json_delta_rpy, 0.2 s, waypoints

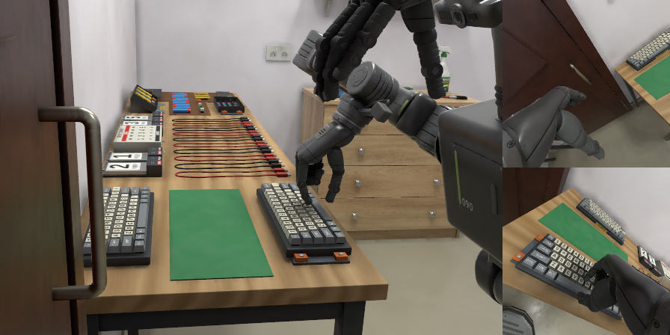R 391 -93 59, -10 1 -100, 99 -6 -10, 12, tips 15 28 124, 15 67 126, 6 44 74, -10 40 66, -21 39 59. L 464 299 319, 0 0 -100, -100 0 0, 96, tips 15 12 123, 21 -106 124, 4 -106 125, -13 -107 122, -28 -104 102. Base. Camera 678 793 387, -17 -94 -29, -99 16 4

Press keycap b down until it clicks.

{"right": {"position": {"x": -1.3, "y": -0.3, "z": 9.1}, "rotation": {"roll": -0.2, "pitch": -0.6, "yaw": 0.2}, "grip": 0.12, "thumb": {"thumb_x": -0.2, "thumb_y": -0.6, "thumb_z": 0.0}, "index": {"index_x": -0.2, "index_y": -2.0, "index_z": -0.5}, "middle": {"middle_x": -0.1, "middle_y": -0.1, "middle_z": 0.0}, "ring": {"ring_x": 0.0, "ring_y": 0.1, "ring_z": 0.0}, "little": {"little_x": 0.2, "little_y": -0.1, "little_z": 0.0}}, "left": {"position": {"x": -1.7, "y": 0.1, "z": 1.2}, "rotation": {"roll": 0.0, "pitch": -0.2, "yaw": 0.0}}, "base": {"forward": -0.5, "left": 0.5, "turn_left": 0.0}}
